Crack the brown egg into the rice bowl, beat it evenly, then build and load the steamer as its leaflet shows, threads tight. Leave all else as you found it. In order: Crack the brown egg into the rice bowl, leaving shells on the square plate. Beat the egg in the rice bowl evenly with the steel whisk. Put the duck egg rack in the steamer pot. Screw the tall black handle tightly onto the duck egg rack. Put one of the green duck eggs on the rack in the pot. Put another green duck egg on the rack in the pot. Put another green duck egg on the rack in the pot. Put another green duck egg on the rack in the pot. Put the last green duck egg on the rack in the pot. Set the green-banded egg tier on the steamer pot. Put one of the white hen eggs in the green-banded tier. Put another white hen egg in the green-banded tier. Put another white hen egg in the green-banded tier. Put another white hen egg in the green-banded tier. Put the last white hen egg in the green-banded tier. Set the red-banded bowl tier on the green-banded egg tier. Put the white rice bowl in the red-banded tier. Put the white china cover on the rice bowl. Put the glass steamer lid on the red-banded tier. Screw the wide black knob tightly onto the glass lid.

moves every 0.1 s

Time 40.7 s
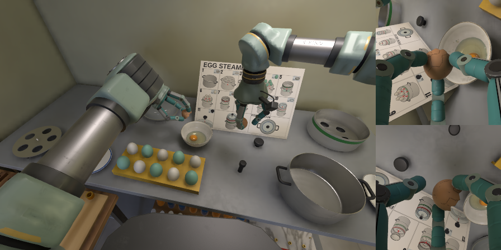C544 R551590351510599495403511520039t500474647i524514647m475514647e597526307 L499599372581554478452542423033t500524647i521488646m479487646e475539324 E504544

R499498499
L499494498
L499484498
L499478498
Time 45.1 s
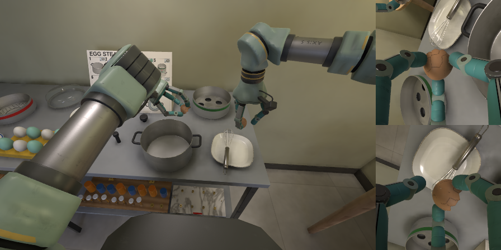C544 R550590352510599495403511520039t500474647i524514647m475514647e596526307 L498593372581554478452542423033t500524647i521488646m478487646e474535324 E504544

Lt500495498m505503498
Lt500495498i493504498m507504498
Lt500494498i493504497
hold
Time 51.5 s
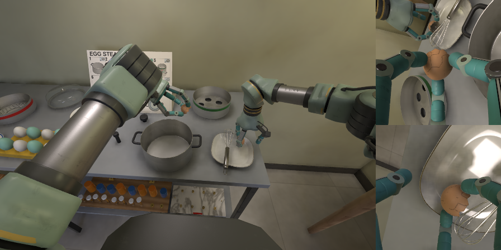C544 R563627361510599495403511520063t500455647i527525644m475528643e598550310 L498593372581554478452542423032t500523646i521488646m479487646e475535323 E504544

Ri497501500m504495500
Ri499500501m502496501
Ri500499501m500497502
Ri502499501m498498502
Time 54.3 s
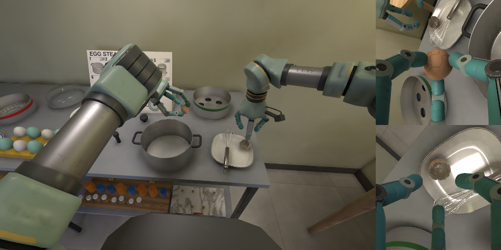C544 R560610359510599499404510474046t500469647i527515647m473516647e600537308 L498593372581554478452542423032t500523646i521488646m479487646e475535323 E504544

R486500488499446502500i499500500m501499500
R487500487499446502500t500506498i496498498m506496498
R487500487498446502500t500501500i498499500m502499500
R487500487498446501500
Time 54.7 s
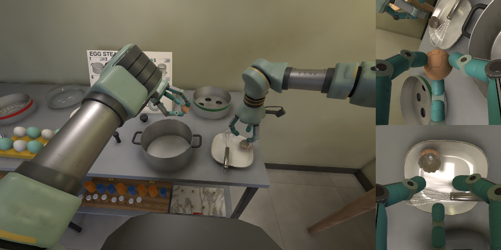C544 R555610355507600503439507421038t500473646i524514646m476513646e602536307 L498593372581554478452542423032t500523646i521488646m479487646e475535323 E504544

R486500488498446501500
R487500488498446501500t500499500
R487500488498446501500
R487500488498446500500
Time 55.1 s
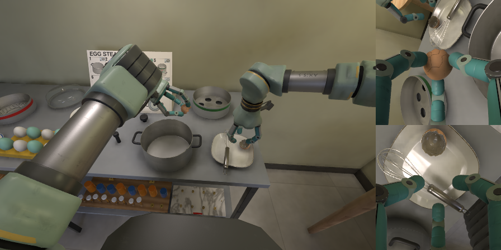C544 R551611352504600505492505400040t500472647i524514647m476514647e602534306 L498593372581554478452542423032t500523646i521488646m479487646e475535323 E504544

R486501488498446500500
R486501488498445499500
R486500488498446499500
R487500488499446499500
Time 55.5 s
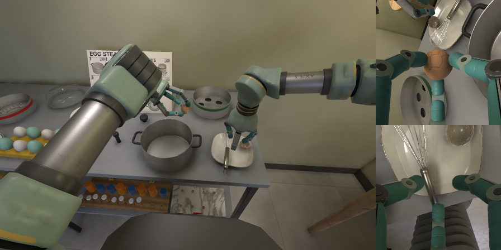C544 R546612348502600504561502421040t500472647i524514647m476514647e600532307 L498593372581554478452542423032t500523646i521488646m479487646e475535323 E504544

R487500488499446499500
R488501489499450499500
R489500490499456499500 Li493503498m508504497
R492499493499470499500
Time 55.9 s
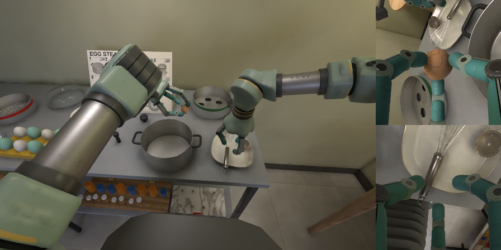C544 R542612344501600503595500468040t500472647i524514647m476514647e599531308 L498593372581554478452542423032t500523646i521488646m479487646e475535323 E504544

R495499495499484500500
hold
hold
Lt500496499
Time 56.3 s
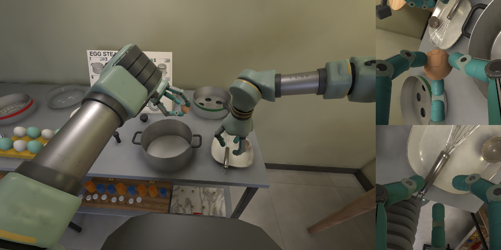C544 R541612344500600503597500477040t500472647i524514647m476514647e598530308 L498593372581554478452542423032t500523646i521488646m479487646e475535323 E504544

R500498499
hold
Li494503497m507504497
Li495503498
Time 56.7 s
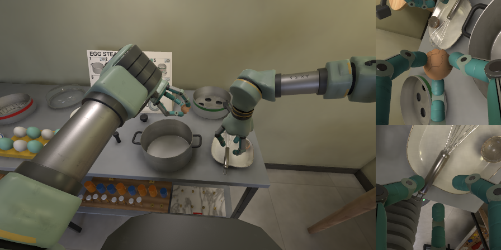C544 R541612344500600503597500476040t500472647i524514647m476514647e598530308 L498593372581554478452542423032t500523646i521488646m479487646e475535323 E504544

Lt500496499m506503498
hold
hold
Lt500497499i496502499m505503498
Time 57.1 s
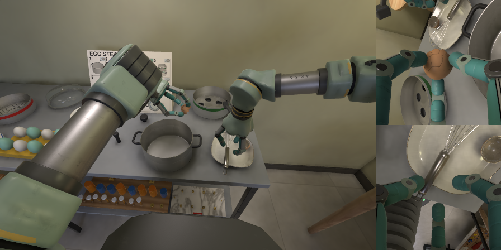C544 R541612344500600503597500476040t500472647i524514647m476514647e598530308 L498593372581554478452542423032t500524647i521488646m479487646e475535323 E504544

hold
Lm504502499
R499507499
R500519499
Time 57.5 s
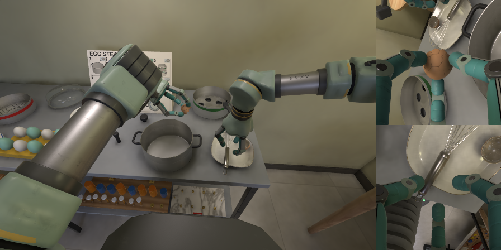C544 R541613344500600503597500476040t500472647i524514647m476514647e598530308 L498593372581554478452542423033t500524647i521488647m479487646e475535323 E504544

R500530499 Lt500498499i496501499
R500533499e494520507
R499529499
R499524499
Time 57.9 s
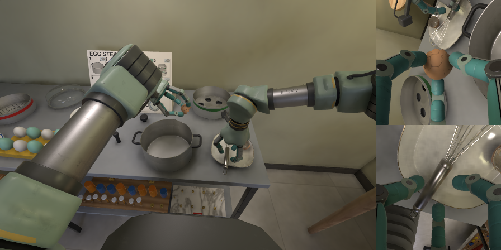C544 R541625344500600502597500476040t500472647i524514647m476514647e597537310 L498593372581554478452542423033t500524646i521488647m479487646e475535323 E504544

R499516498 Li496502498
hold
hold
R499499499
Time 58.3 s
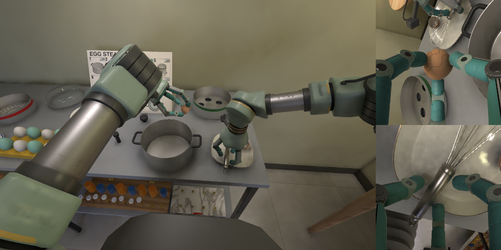C544 R541628344500600503597500476040t500472647i524514647m476514647e596539310 L498593372581554478452542423033t500524647i521488646m479487646e475535323 E504544

Lt500497499m505503498
Lt500496499i495502499
Rt500505500i496497500m505497500 Lm506504498
hold
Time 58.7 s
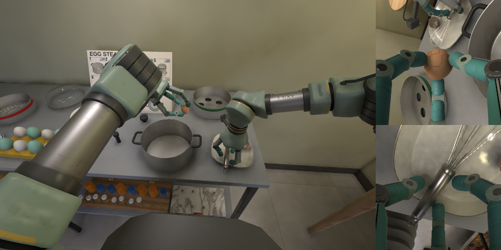C544 R541628344500600503597500476036t500474647i523513647m478513647e596539310 L498593372581554478452542423032t500524647i521488647m479487646e475535323 E504544

Rt500505500i496497500m505497500 Lt500497499m505503498
Rt500505500i495498500m505497500 Lt500498499i497502498m504502498
Rt500505500i495498500m505497500
Rt500505500i495498500m505497500 Li497502499
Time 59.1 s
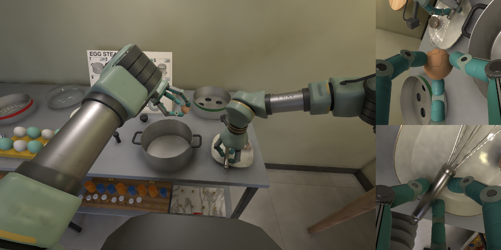C544 R541628344500600503597500476025t500479647i518511647m483510647e596539310 L498593372581554478452542423033t500524647i521488646m479487646e475535323 E504544

Rt500500499i495497500m501499500 Lt500497499
Rt500499499 Lt500496498i495502498m505503498
Ri495496499 Lt500495498i494503497m506503498
Ri495496499
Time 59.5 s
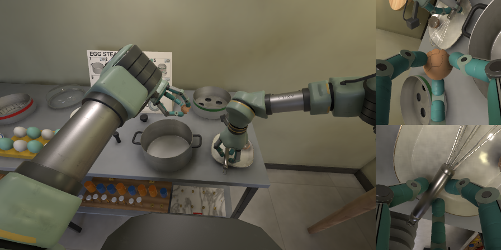C544 R541628344500600503597500476022t500478647i514509647m484509647e596539310 L498593372581554478452542423032t500524646i521488646m479487646e475535323 E504544

Ri495496499 Li494503498m506504498
Ri495496500 Lt500495498i493504497m507504497
Ri499498499m502499499
Rt500509497i490493494m512493495
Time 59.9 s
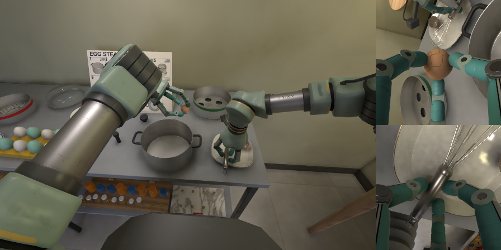C544 R541628344500600503597500476020t500477647i511508647m484509647e596539310 L498593372581554478452542423032t500523646i521488646m479487646e475535323 E504544

Rt500517493i482488487m520488488
Rt500521490i477485483m523487485
Rt500521490i484486487m515489489
Rt500522489i486486488m513489491
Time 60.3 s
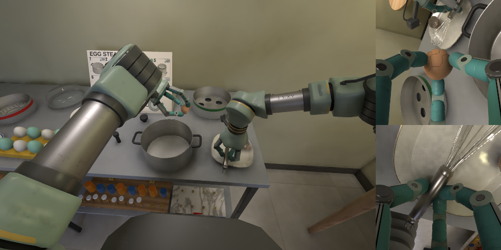C544 R541628344500600503597500476009t500479646i505506644m493506643e596539310 L498593372581554478452542423032t500523646i521489646m479487646e475535323 E504544

Rm512489491
Rt500521489i487485488m512488491
hold
Rt500520490i488484489m511487491
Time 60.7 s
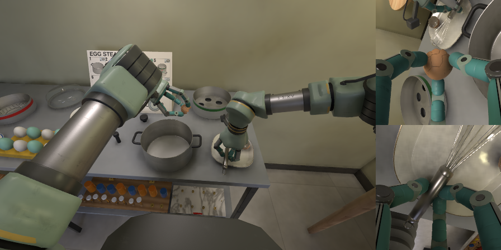C544 R541628344500600503597500476009t500479646i505506644m493506643e596539310 L498593372581554478452542423032t500523646i521489646m479487646e475535323 E504544

R500496499
R500485499
R501473498500501500500t500521489i489483489
R507462493501503500500
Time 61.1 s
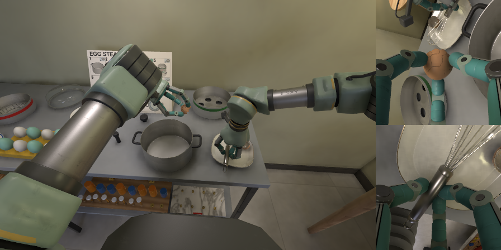C544 R542623344500600503597500476009t500478646i505506644m493505643e597537309 L498593372581554478452542423032t500523646i521489646m479487646e475535323 E504544

R516460486500506500500m510487492
R529461476500511500500
R540465469499514500500t500522489i490483490m509487493
R547467464499517500500
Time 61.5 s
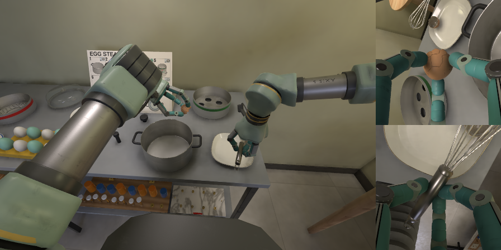C544 R550611337500600503594501466009t500478647i505505644m493505644e607529302 L498593372581554478452542423032t500523646i521489646m479487646e475535323 E504544

R549468462499517500500
R549468462499518500500i491482489m508487492
R548468462499518500500
R548468462498518500500t500523488i491482490m507487493
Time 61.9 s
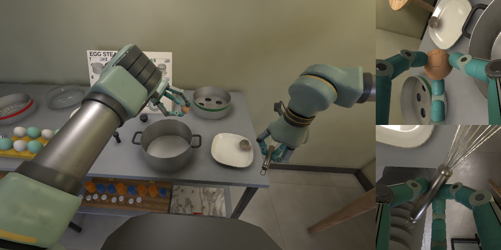C544 R569599323500600502583501444009t500478647i505505644m493505644e623524285 L498593372581554478452542423032t500523646i521489646m479487646e474535324 E504544

R547468462498517500500
R548468462498517500500
R546468463499517500500i492482490m506487494
R542471467499516499500
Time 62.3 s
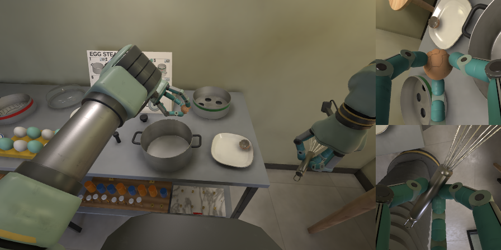C544 R586589310499600501570501428009t500478647i505505644m493505644e636524264 L498593372581554478452542423032t500523646i521489646m479487646e474535324 E504544

R534476472499513499500
R521485483i493482491m505487494
R509492492
hold
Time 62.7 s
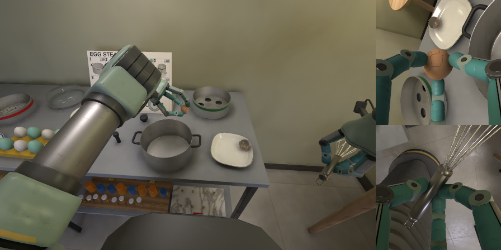C544 R593584305500600501563501422009t500478647i505505644m493505644e640526253 L498593373581554478452542423032t500523646i521489646m479487646e474535324 E504544

Rt500524487m504486494
hold
hold
hold
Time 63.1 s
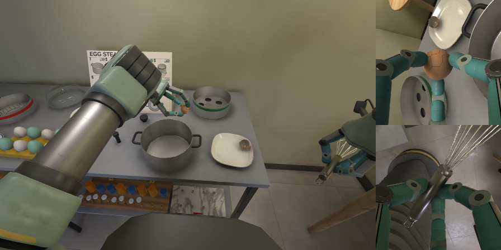C544 R593584304500600500563500422009t500477647i505504644m492504644e641526252 L498593372581554478452542423032t500523646i521489646m479487646e474535324 E504544

Lt500494498i493503497m507505497
hold
hold
hold
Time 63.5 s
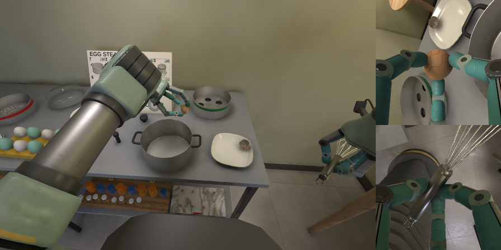C544 R593584305500600500563500423009t500477647i505504644m492504644e640526253 L498593373581554478452542423032t500523646i521488646m479488646e474535324 E504544

hold
hold
hold
hold
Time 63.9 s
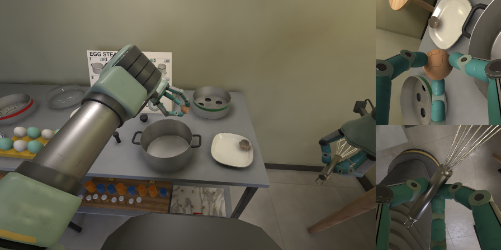C544 R593584305500600500563500423009t500477647i505504644m492504644e640526253 L498593372581554478452542423032t500523646i521488646m479488646e474535324 E504544

L497499500
L495499503502499500500
L490500507503497501500
L487500511505496502500e496510503
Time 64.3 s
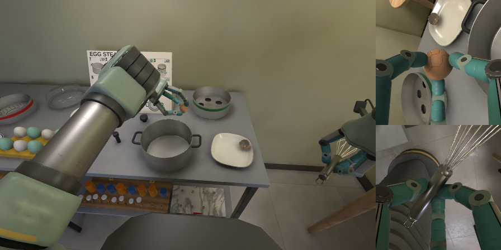C544 R593584305500600500563500423009t500477647i505504644m492504644e640526253 L497594374581555480452543423032t500523646i521488646m479488646e473536324 E504544

Re498496501 L483501514506495502500e496513504
L480500517507495503500e494516504
L477500519509494503500e493515504
L474498522511494504500e492516504
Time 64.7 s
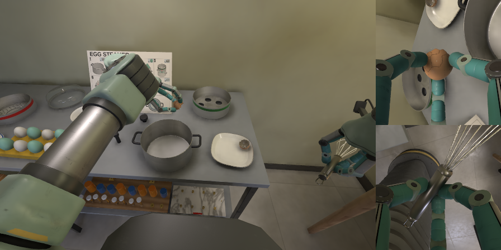C544 R593584305500600500563500423009t500477647i505504644m492504644e640525252 L490594381580559491456548424032t500523646i521488646m479488646e472540325 E504544

L473498523512495505500e490517504
L473495524513496506500e489517504
L474494523514497506500i494504498m508503497e489518504
L475492523515499507500e489520503
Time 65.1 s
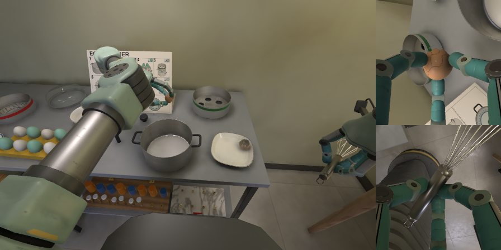C544 R593583305500600500563500423009t500477647i505504644m492504644e640525252 L482593389576564503456555429032t500523646i521488646m479488646e469544326 E504544

L478490521516501507500e489521504
L481488520517503508500e490518503
Re500501502 L486488518518504507500t500494498i491504497m508506497e491518502
L491487516519506507500e492518502
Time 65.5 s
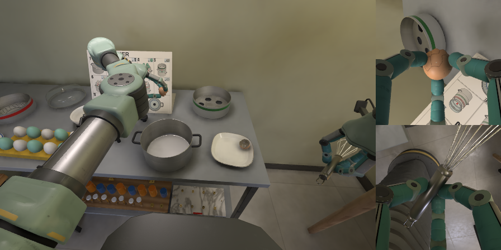C544 R593583304500600500563500423009t500477647i505504644m492504644e640525252 L474590398570570516447565445031t500523646i521488646m479487646e467550327 E504544

L496487513519508507500t500493497i490504496m509506496e494519501
L501488510519511507500i490505496m510506496e494519500
L507490507518512506500i491505496m510505496e494520501
L512491505518514505500t500494498e495519500
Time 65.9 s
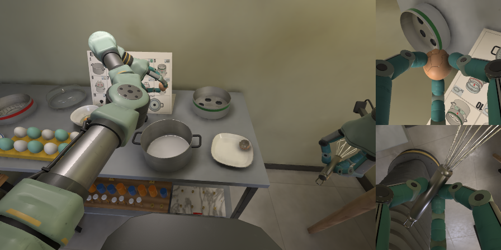C544 R593584305500600500563500423009t500477647i505504644m492504644e640525252 L475587403567571522437569465031t500523646i520488646m479487646e466556327 E504544

L516494501517515503500e496521499
L519496498517515502500e499521499
L521498495515515501500e499523497
L522500494513515501500i491504497m509505497e498521496
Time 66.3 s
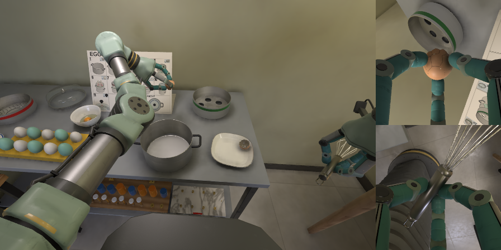C544 R593584305500600500563500423009t500477647i505504644m492504644e640525252 L482585403568569524430571494031t500523646i521489646m479487646e466563326 E504544

L521502492511514500500i492504497e498519497
L519503492509512500500m508505497e498516497
L516503492508510499500t500494498i492503497e499514497
L512502493506508499500t500495498i493503497m507504497e498511497
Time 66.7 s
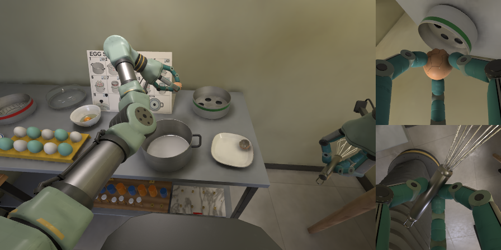C544 R593584305500600500563500423009t500477647i505504644m492504644e640525252 L489587401571567521430571512031t500523646i521488646m479487646e467570325 E504544

L508501493504505499500e498508499
L504500495t500496499i495502498m505503498
Lt500497499i496501499m504503498
Li496502499m505503498
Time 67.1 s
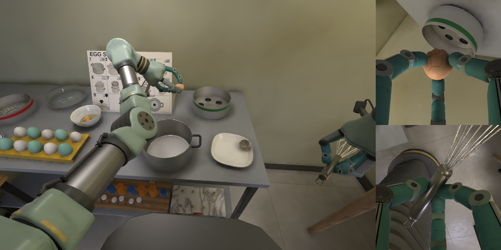C544 R593584305500600500563500423009t500477647i505504644m492504644e640525252 L491588400572566520431571516032t500524646i521488646m479487646e467572324 E504544

hold
hold
hold
hold
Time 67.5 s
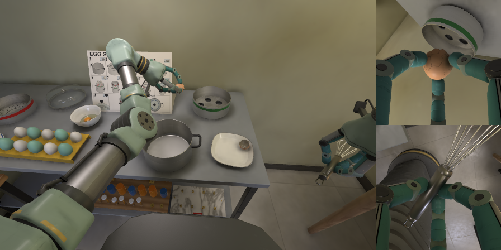C544 R593584305500600500563500423009t500477647i505504644m492504644e640525252 L491588400572566520431571516032t500524646i521488646m479487646e467572324 E504544

L498498497
hold
hold
L499498497t500497499m504502498
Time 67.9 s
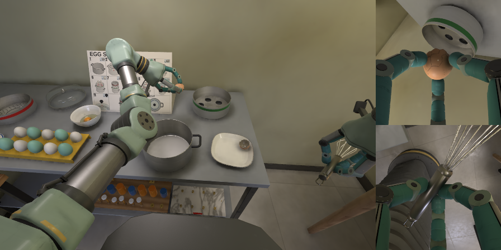C544 R593584305500600500563500423009t500477647i505504644m492504644e640525252 L491588400572566520431571516032t500524646i521488646m479487646e467572324 E504544

hold
hold
hold
Li495502498m505503498
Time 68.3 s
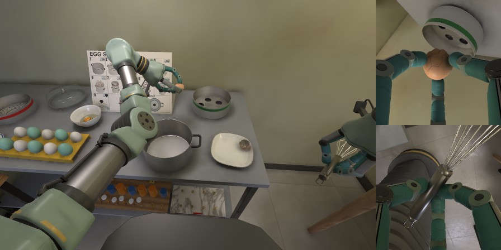C544 R593584305500600500563500423009t500477647i505504644m492504644e640525252 L491587400572566520431571516032t500524646i521488646m479487646e467572324 E504544

hold
Lt500496499i494503498m506503498e494501502
L499498498e486506502
Le480510502
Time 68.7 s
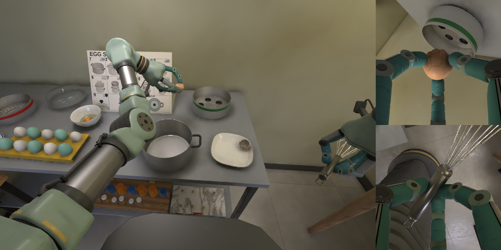C544 R593584305500600500563500423009t500477647i505504644m492504644e640525252 L491587400572566520431571516032t500523647i521488646m479487646e466573324 E504544

Le476512501
Lt500497499i495502498m505503499e475511501
Li496502498m504502499e472509502
L499498497500501499500t500498499e472506501
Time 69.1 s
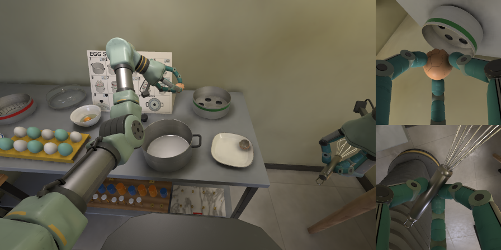C544 R593584305500600500563500423009t500477647i505504644m492504644e640525252 L491587400572566520431570516032t500523647i521488646m479487646e458577324 E504544

Le472504501
Le472501501
Le472500501
Lt500497499m505503498e472498500
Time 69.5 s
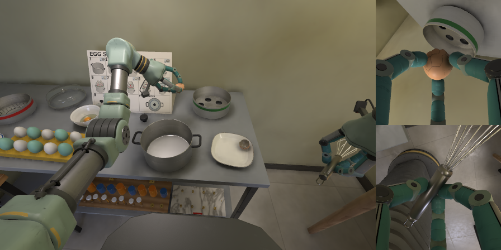C544 R593584305500600500563500423009t500477647i505504644m492504644e640525252 L491587400572566520431571516032t500524647i521488646m479487646e448579324 E504544

Lt500496499e473496500
Li495502499m506503498e475493501
Lt500496498i494503498e476491501
Li495503498e477489501
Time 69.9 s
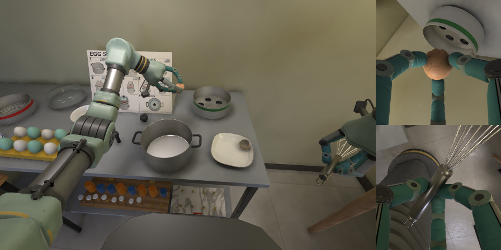C544 R593584305500600500563500423009t500477647i505504644m492504644e641525252 L491587400572566520431571516032t500523646i521488646m479487646e439578324 E504544

Lt500497499i496502499m504502499e478488501
Ri494483491m503487494 Li495502498m505503498e479486501
Lt500496499i494503498m506504498e481485501
Le482483501
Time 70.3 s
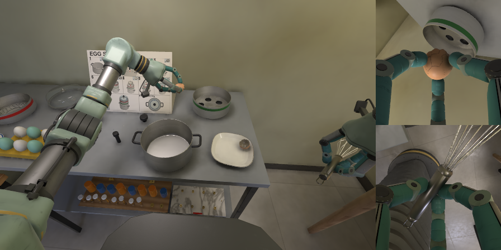C544 R593584305500600500563500422009t500477647i505504644m492504644e641525252 L491587400572566520431571516032t500524646i521488646m479487646e430574324 E504544

L502499496499499500500i495502498m505503498e486486500
L513504487497494502500t500497499i496502498e488497498
L525509478494489504500m504502499
L535513469492486505500i497501499m504502498
